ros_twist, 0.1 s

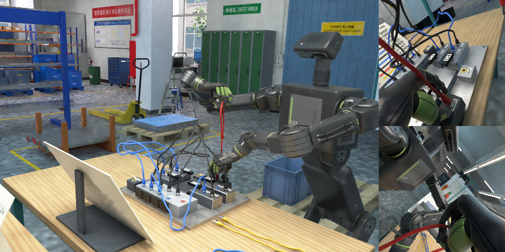R 346 -196 371, -8 61 -79, -43 69 58, 0, tips 16 40 106, 19 49 108, 7 45 63, -10 43 56, -22 42 51. L 374 -188 77, 1 -23 -97, -88 46 -12, 24, tips 15 -28 124, 24 -67 125, 6 -66 125, -10 -41 63, -21 -39 57. Base. Camera 1182 950 612, -49 -84 -23, -87 49 3

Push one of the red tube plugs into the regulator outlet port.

right_twist: {linear: {x: 0.000, y: 0.000, z: 0.000}, angular: {x: 0.00, y: 0.00, z: 0.00}}
right_gripper: {position: 0.000}
right_thumb: {thumb_x: 0.000, thumb_y: 0.000, thumb_z: 0.000}
right_index: {index_x: 0.000, index_y: 0.000, index_z: 0.000}
right_middle: {middle_x: 0.000, middle_y: 0.000, middle_z: 0.000}
right_ring: {ring_x: 0.000, ring_y: 0.000, ring_z: 0.000}
right_little: {little_x: 0.000, little_y: 0.000, little_z: 0.000}
left_twist: {linear: {x: 0.011, y: 0.010, z: 0.129}, angular: {x: 0.00, y: 0.00, z: 0.00}}
left_gripper: {position: 0.035}
left_thumb: {thumb_x: -0.001, thumb_y: 0.012, thumb_z: -0.002}
left_index: {index_x: 0.000, index_y: 0.000, index_z: 0.000}
left_middle: {middle_x: 0.000, middle_y: 0.000, middle_z: 0.000}
left_ring: {ring_x: 0.000, ring_y: 0.000, ring_z: 0.000}
left_little: {little_x: 0.005, little_y: 0.008, little_z: 0.012}
cmd_vel: {linear: {x: 0.000, y: 0.000}, angular: {z: 0.00}}
